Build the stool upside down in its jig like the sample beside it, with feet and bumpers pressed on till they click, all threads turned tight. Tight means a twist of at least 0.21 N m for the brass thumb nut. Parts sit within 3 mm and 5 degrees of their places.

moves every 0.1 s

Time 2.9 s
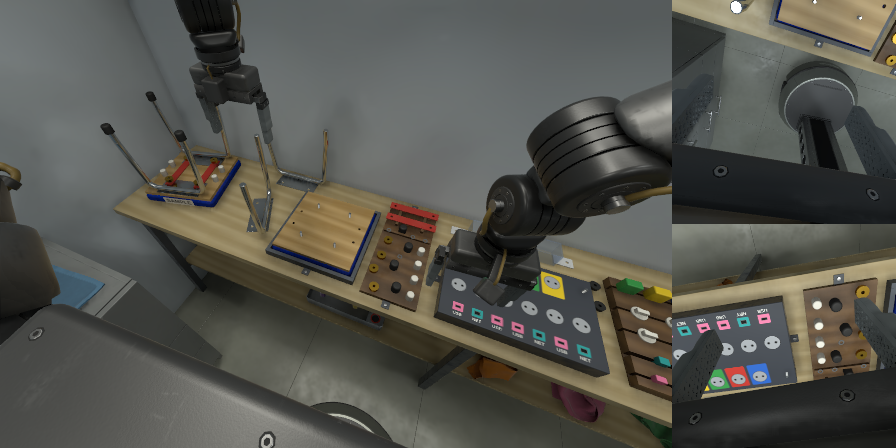C549 R555613305500600500405500532110e597501287 L448578377500600500595500468110e407499330

R524537470e537545507
R524536471e536548504
R522535471e535550501
R519530476e530545498
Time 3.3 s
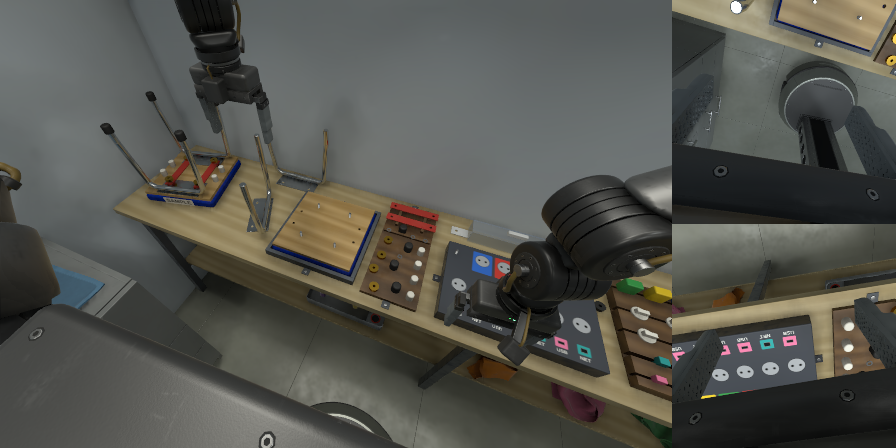C549 R564629292500600500405500532110e612521289 L448578377500600500595500468110e407499330

R515523481e520532497
R508512490e509516498
hold
hold
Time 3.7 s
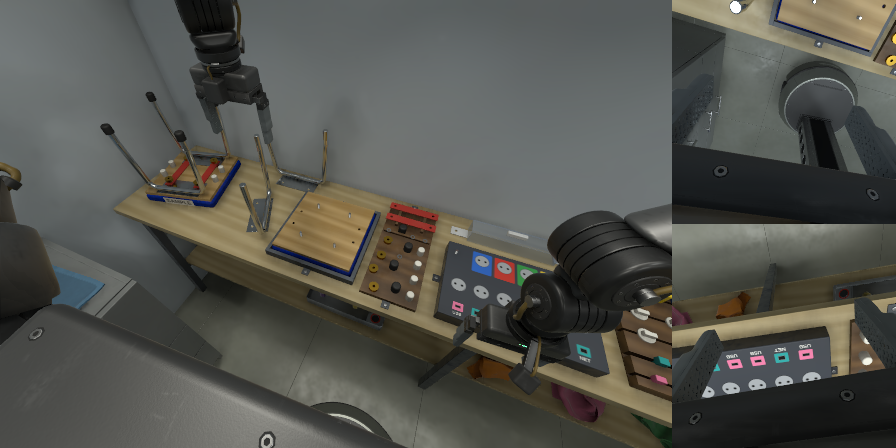C549 R568635287500600500405500532110e618530288 L448578377500600500595500468110e407499330

R499499500
L502500499
L513504498
L526509497
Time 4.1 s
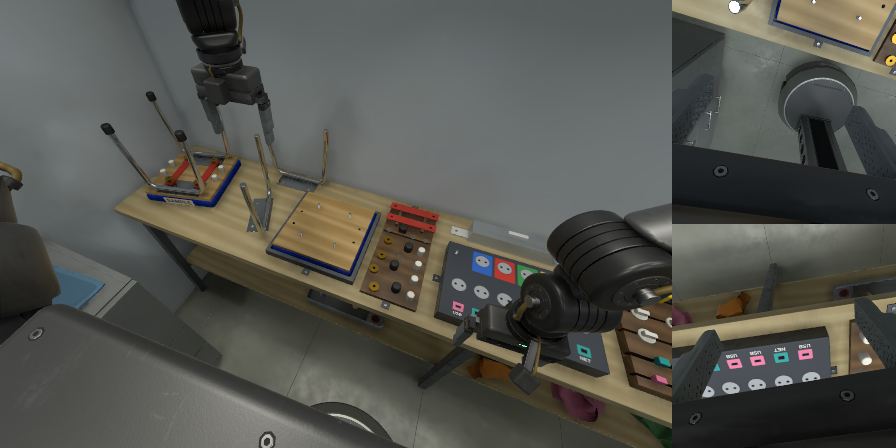C549 R568635287500600500405500532110e618530288 L450578376500600500595500468110e408499331

L540515496
L550519496
L554521496e538508514
L554521495e541509513
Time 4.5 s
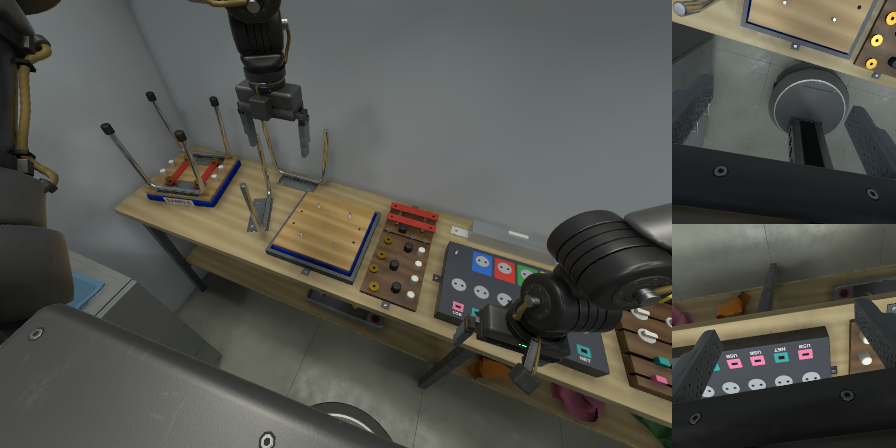C549 R568635287500600500405500532110e618530288 L469586375499600500595501468110e421502337

L554521494e542511512
L554521494e544513511
L554521495e545514508
L554521495e547516506
